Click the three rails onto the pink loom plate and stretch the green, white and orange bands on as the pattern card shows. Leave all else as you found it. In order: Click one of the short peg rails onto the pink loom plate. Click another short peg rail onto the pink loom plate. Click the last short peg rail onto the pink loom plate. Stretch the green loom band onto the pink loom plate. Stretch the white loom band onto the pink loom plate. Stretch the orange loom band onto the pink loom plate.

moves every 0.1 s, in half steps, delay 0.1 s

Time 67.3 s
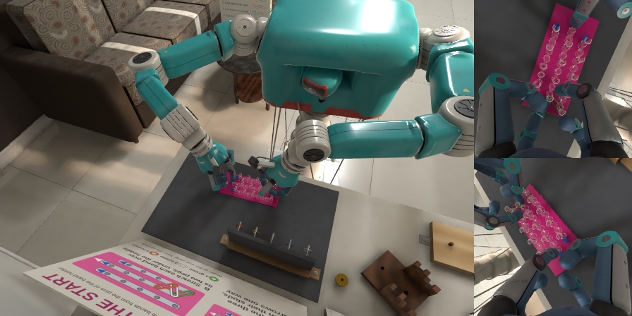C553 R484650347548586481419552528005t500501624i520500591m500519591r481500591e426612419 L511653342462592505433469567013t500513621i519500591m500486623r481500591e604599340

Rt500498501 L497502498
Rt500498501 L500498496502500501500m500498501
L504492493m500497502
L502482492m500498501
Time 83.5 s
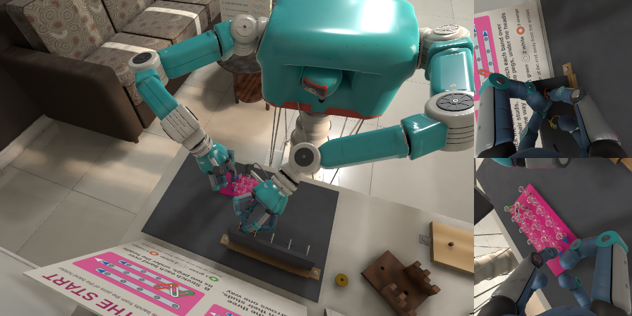C553 R484650347548586482419552528006t500500623i520500591m500519591r481500591e426612419 L494646312430551449480554582000t500503620i519500591m500492622r481500591e599597342

hold
hold
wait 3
L503498506
L506496517502500501500
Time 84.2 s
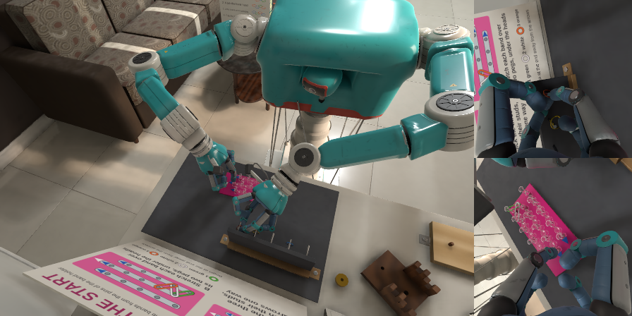C553 R484650347548586482419552528006t500500623i520500591m500519591r481500591e426612419 L494646312430551449480554582000t500503621i519500591m500492623r481500591e599597342

L507494520510496503500
L506496517518492505500
L508494518533484512500
L508494518547476518500e513508494
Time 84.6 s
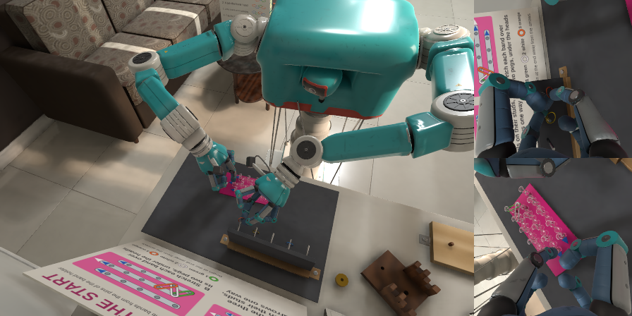C553 R484650347548586482419552528006t500500623i520500591m500519591r481500591e426612419 L496645317430553451475546585000t500503621i519500591m500492623r481500591e601596341

Rt500500499 L508494518562466524500e513512494
Rt500499500 L507494520573458526500
Rt500501500 L508494518577454523500
Rt500501500 L508494518578452521500
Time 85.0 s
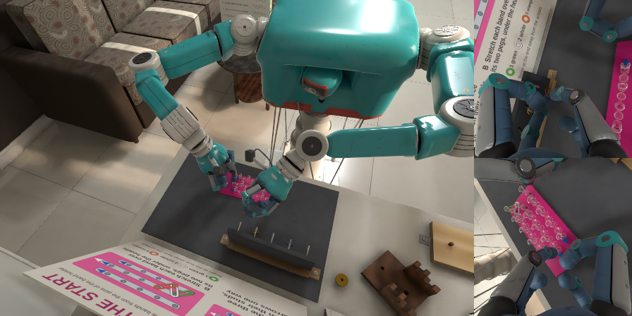C553 R485651347548586482419552528007t500499622i520500591m500519591r481500591e426612419 L498644322433562461447497585000t500503621i519500591m500492623r481500591e604599339

L508496518576448520500
Rt500502500 L506496517575446518500
L506496517575444513500
L506496517575440510500
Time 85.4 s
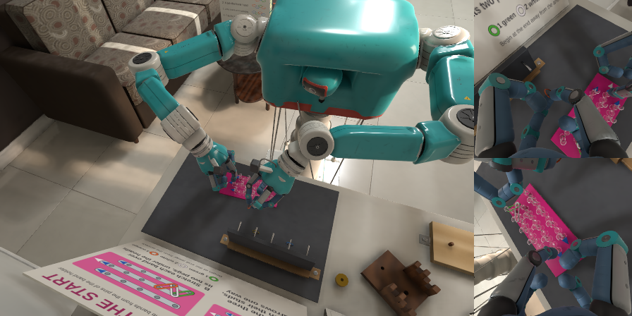C553 R485651347548586482419552528006t500500622i520500591m500519591r481500591e426612419 L500643326436572473425449542000t500503621i519500591m500492623r481500591e606604339

Rt500503500 L506496517572438507500
Rt500502500 L506498517571438504500
L506498517571436501500e491504504
L506500517568434497500
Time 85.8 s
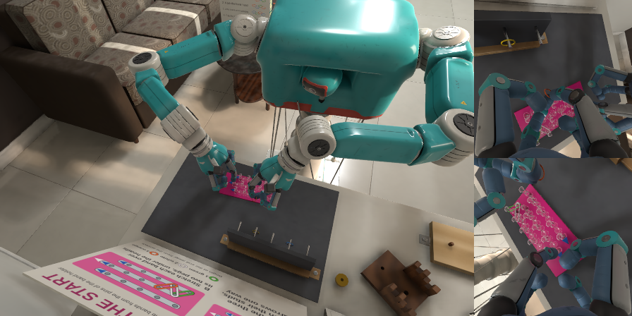C553 R485650347548586481419552528005t500501623i520500591m500519591r481500591e426612419 L502642331442581487423441475000t500503621i519500591m500492623r481500591e604607340

L505500519566432494500
L507504520565432491500
L508506518560434488500
L506510517554438487500
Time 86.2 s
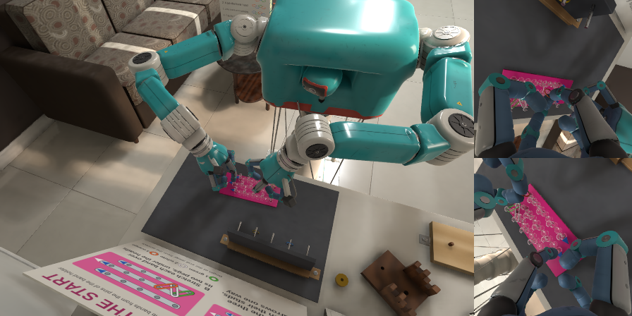C553 R485650347548586482419552528005t500501623i520500591m500519591r481500591e427612419 L504642336450587501449472419000t500503621i519500591m500492623r481500591e602608341

Rt500501500 L504514514544448488500
L503520506533460491500
L499522502517478494500
L498520499506490497500
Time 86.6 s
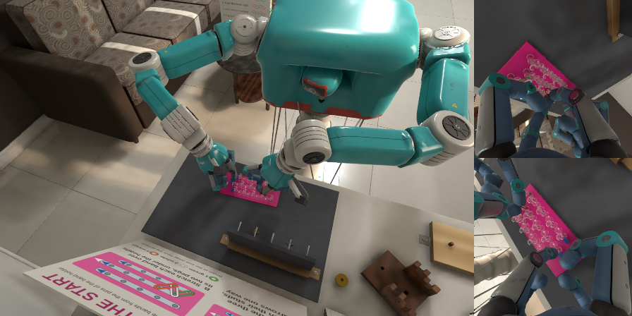C553 R485650347548586482419552528005t500501623i520500591m500519591r481500591e427612419 L505646339455589510480501402000t500503621i519500591m500492623r481500591e600610342

Rt500501501 L498512499
hold
hold
hold
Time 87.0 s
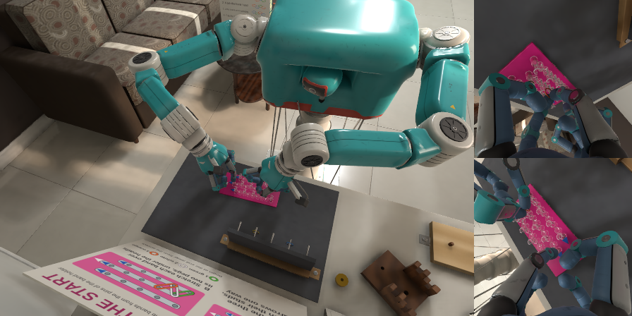C553 R485650347548586481419552528005t500501623i520500591m500519591r481500591e426612419 L505648339456589510482502402000t500503621i519500591m500492623r481500591e599611342

L499500497503500499500
hold
L498500496500500500500
hold
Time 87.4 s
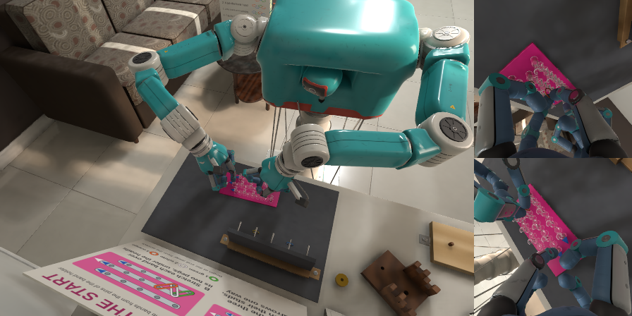C553 R484650347548586481419552528005t500501623i520500591m500519591r481500591e426612419 L505648339456589511482503402000t500503621i519500591m500492623r481500591e599611342

Rt500499500 L498502499
L499506502
L500512504498500499500
L498508508
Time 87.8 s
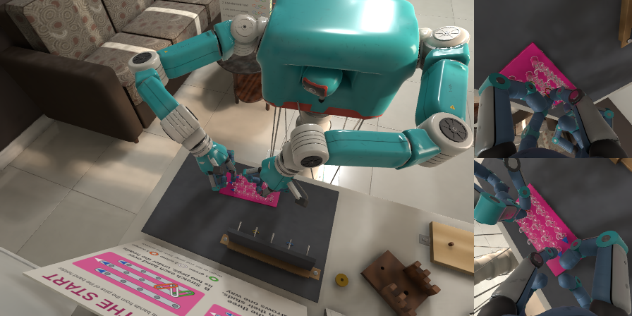C553 R484650347548586482419552528006t500500623i520500591m500519591r481500591e426612419 L505649339456589510482502402000t500503621i519500591m500492623r481500591e599612342

L498504512
L498500515500502500500
L499500513497506501500
Rt500501500 L499500511487514502500
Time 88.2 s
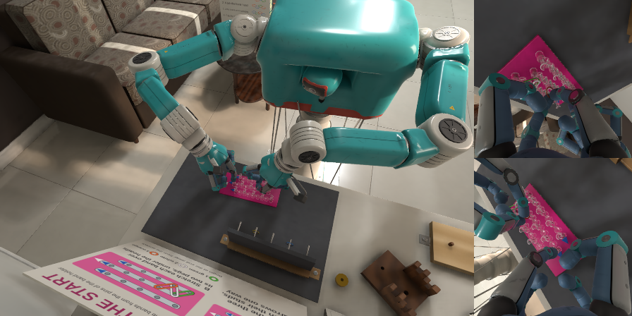C553 R484650347548586482419552528006t500500623i520500591m500519591r481500591e426612419 L505649343456589510481501402000t500503621i519500591m500492623r481500591e600612342

L499498511478524501500
L500496512469538501500
L501496514462546502500
L500498516461550501500
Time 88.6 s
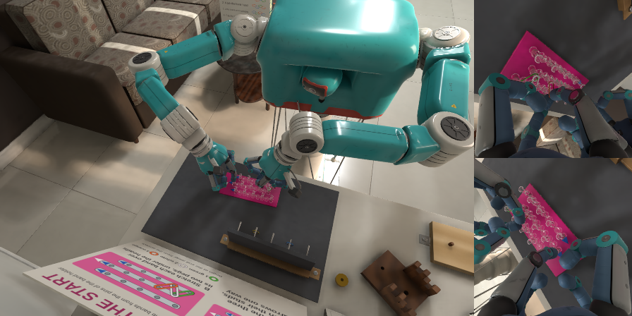C553 R484651347548586482419552528006t500500623i520500591m500519591r481500591e426612419 L505649345456590503460483410000t500503621i519500591m500492623r481500591e600611341

Rt500500501 L498498515462550499500
L497498514461550496500
L498498512462550494500
L499500513461552492500
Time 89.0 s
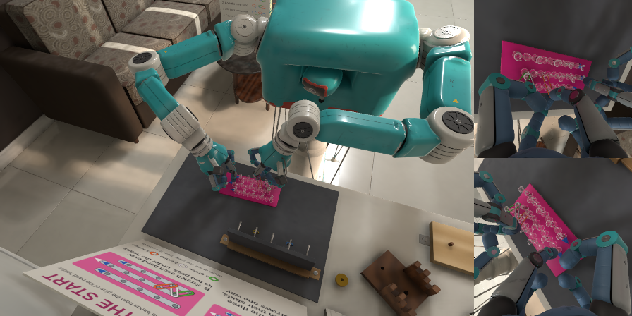C553 R485650347548586482419552528006t500500623i520500591m500519591r481500591e426612419 L505649349456589492431461439000t500503621i519500591m500492623r481500591e600607341

L501504514463552488500
L500506516464550486500
Rt500500501 L501508514462550485500
L506508510463552484500
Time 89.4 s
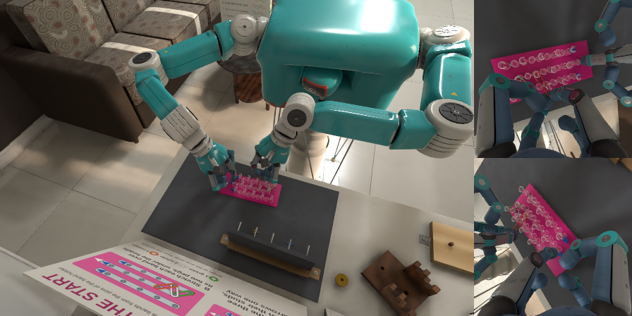C553 R484650347548586482419552528006t500500623i520500591m500519591r481500591e426612419 L506650352459590483412456482000t500503621i519500591m500492623r481500591e598603342

L510506503464550482500
L514506499465548480500
L516506496468546479500
L518504492474540481500
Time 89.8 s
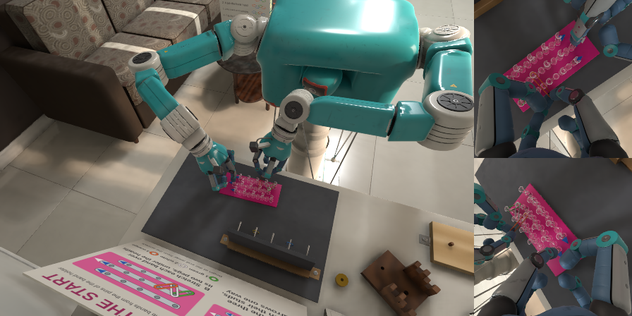C553 R484650347548586482419552528006t500500623i520500591m500519591r481500591e426612419 L509652352463589474408470527000t500503621i519500591m500492623r481500591e596597343

L519500490480534482500
L519500490486526488500
L519500490491518492500
L518504489494512494500
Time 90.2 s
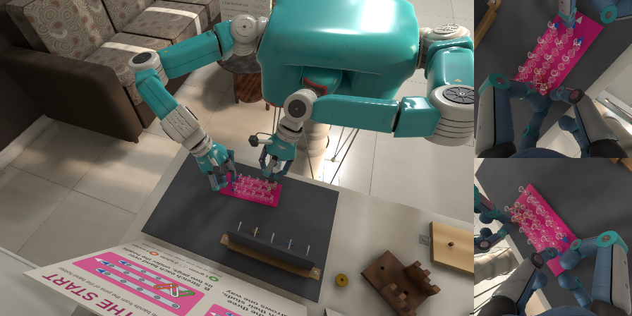C553 R484650347548586482419552528006t500500623i520500591m500519591r481500591e426612419 L513652351466589469415485551000t500503621i519500591m500492623r481500591e598594343

L515508490496510495500
L505512496497510494500
L496512500495510493500
Rt500499500 L489508503492512491500
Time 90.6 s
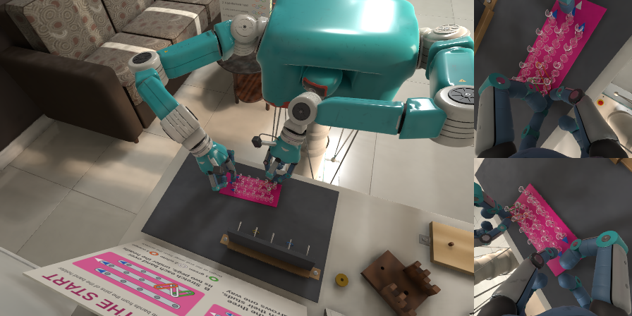C553 R484650347548586482419552528006t500500623i520500591m500519591r481500591e426612419 L515654350467589469419491558000t500503621i519500591m500492623r481500591e600593342

L490502506492514491500
L493500505494508494500
hold
Rt500501500
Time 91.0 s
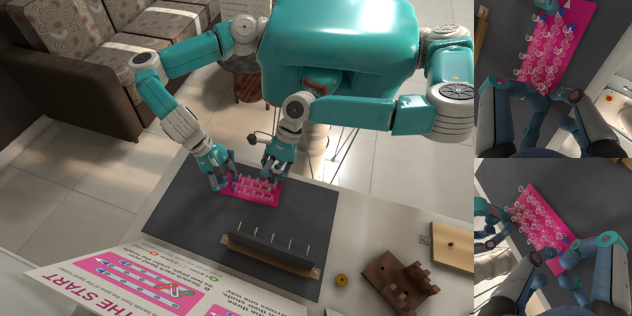C553 R484651347548586482419552528007t500499623i520500591m500519591r481500591e426612419 L514654351469589466424498565000t500503621i519500591m500492623r481500591e597592344

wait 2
L498498499
L498496499
Rt500501500
Rt500502500 L498498499
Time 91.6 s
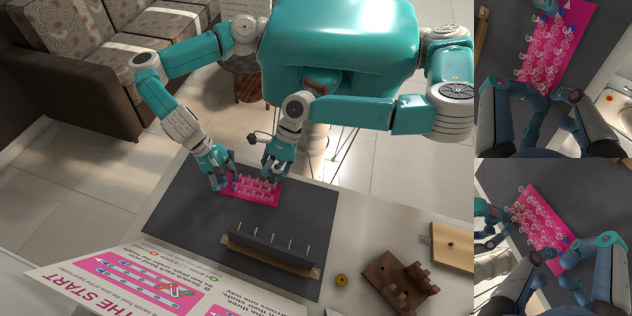C553 R484651347548586482419552528006t500500623i520500591m500519591r481500591e426612419 L514654351469589466424498565000t500503621i519500591m500492623r481500591e596592344

hold
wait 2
Lt500509501m500495500
Lm500493500
Lt500508500
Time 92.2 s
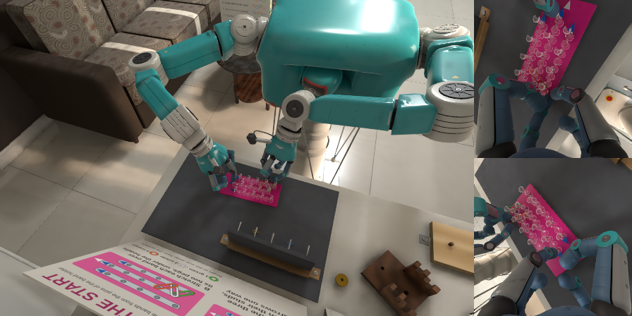C553 R485651347548586482419552528006t500500623i520500591m500519591r481500591e426612419 L514654351469589466424498565002t500507621i519500591m500491622r481500591e596592344

Lt500503499m500495501
hold
hold
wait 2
Rt500502501 Lt500500501
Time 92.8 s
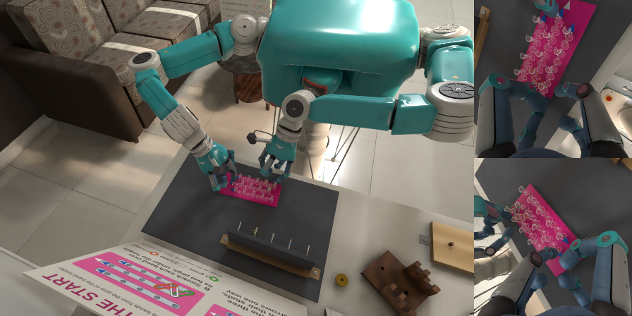C553 R485651347548586482419552528006t500500623i520500591m500519591r481500591e426612419 L514654351469589466424498565013t500512620i519500591m500485623r481500591e596592344

hold
hold
Lt500501500
R499536502t500499501 L499498497
R501526503t500499500 L499486502
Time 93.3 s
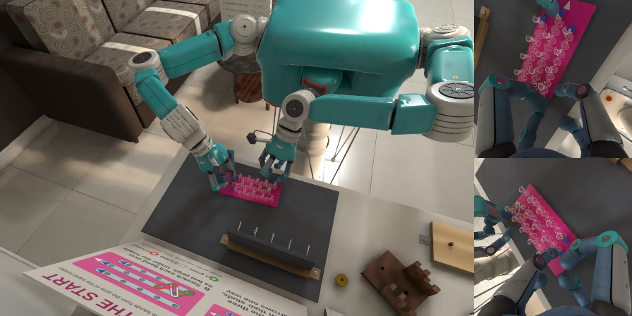C553 R484650347548586481419552528005t500501624i520500591m500519591r481500591e426612419 L514654351469589466424498564013t500512621i519500591m500485623r481500591e596592344

R502512501 L503472506
R503496499 L518454508t500499500
R502478501501500503500 L534438505
R496458507t500501499 L550422505
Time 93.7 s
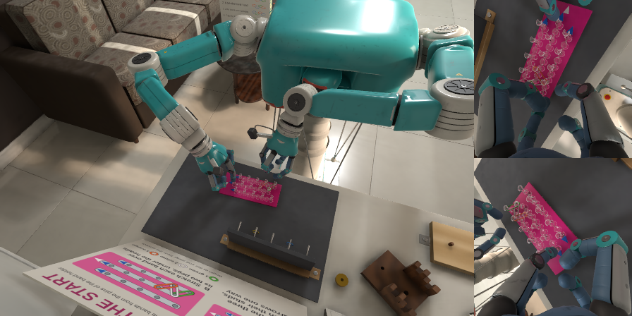C553 R484650347548586483419550529006t500500624i520500591m500519591r481500591e427612419 L515648352469589466424498565014t500513621i519500591m500485623r481500591e598589343

R486446513t500500499 L559416506
R470436520 L558420503
R456428528 L549432503
R455432530 L535450504
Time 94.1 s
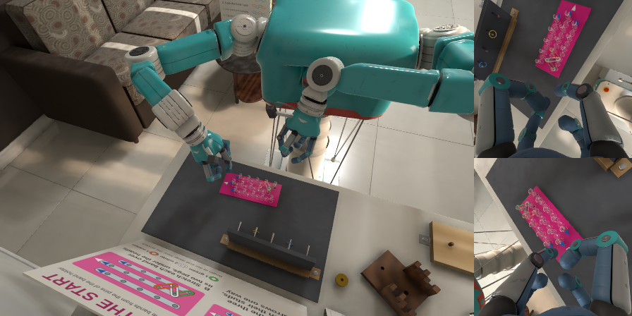C553 R481639349547587483418550529006t500500623i520500591m500519591r481500591e425606421 L527632352469589466424498565013t500512621i519500591m500485623r481500591e609578342

R461440528 L522466501
R472456521 L512482500
R483472513
R492484507
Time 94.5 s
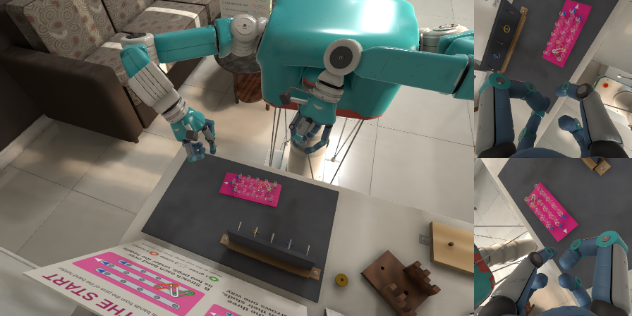C553 R473627355547587483418550529006t500500623i520500591m500519591r481500591e423600428 L532624352469589466424498565013t500512621i519500591m500485623r481500591e615574342

hold
hold
hold
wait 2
R502500501 L501498505
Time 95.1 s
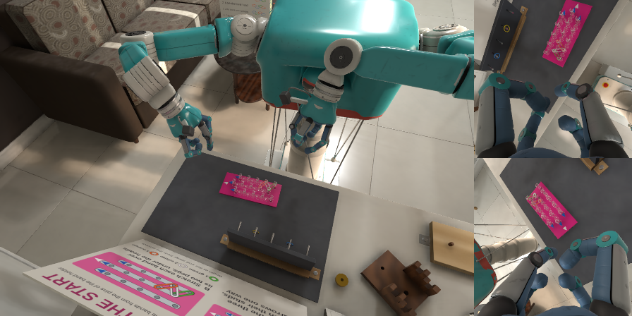C553 R472625355547587483418550529006t500500623i520500591m500519591r481500591e423599429 L532624352469589466424498565013t500512621i519500591m500485623r481500591e615574342

hold
R501500503 L501496505
hold
hold
